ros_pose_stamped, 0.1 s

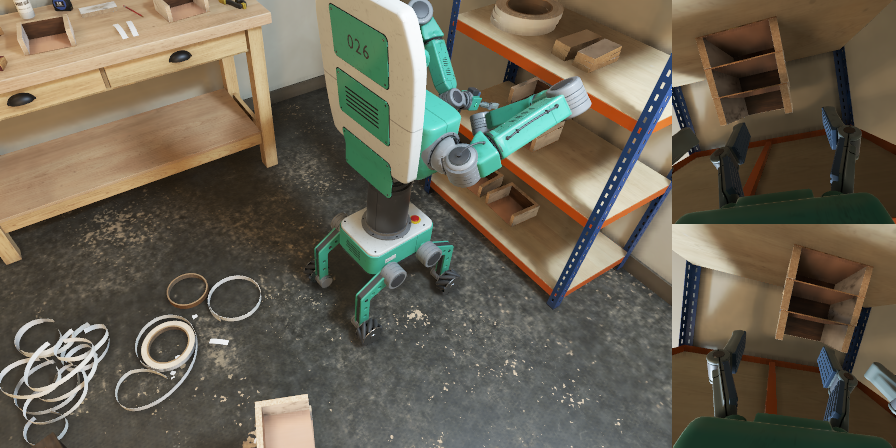R 522 -113 723, 95 -4 -32, 5 100 0, 85. L 531 54 729, 95 -5 -32, 5 100 0, 85. Base. Camera -942 -1033 1832, 39 57 -72, 82 -57 -1
right_pose: {position: {x: 0.5223, y: -0.1132, z: 0.7226}, orientation: {x: 0.018, y: 0.813, z: -0.015, w: 0.582}}
right_gripper: {position: 0.0848}
left_pose: {position: {x: 0.5308, y: 0.0542, z: 0.7291}, orientation: {x: 0.018, y: 0.813, z: -0.015, w: 0.582}}
left_gripper: {position: 0.0851}
base: {forward: 0.0000, left: 0.0000, turn_left: 0.000}

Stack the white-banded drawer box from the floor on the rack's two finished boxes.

finished: true
